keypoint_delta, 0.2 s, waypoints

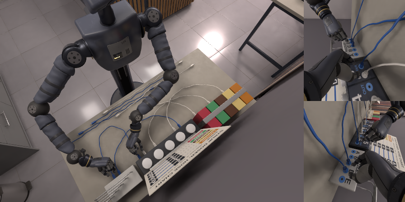R -254 992 -33, 42 55 -72, 86 1 51, 11, tips 16 29 124, 16 66 125, 6 43 69, -10 41 61, -22 40 55. L -98 989 85, 48 64 -60, 78 1 63, 13, tips 16 -27 125, 15 -67 125, 7 -44 70, -10 -40 64, -22 -40 57. Base. Camera 1937, -2 92 38, 100 2 0

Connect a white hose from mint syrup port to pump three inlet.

R507499526477477478489478475t500499500i500500500m500501504r500500502l500500502 L506486518502505509512505512t501499500i501500500m499500502r500500501l501500502 B500500500
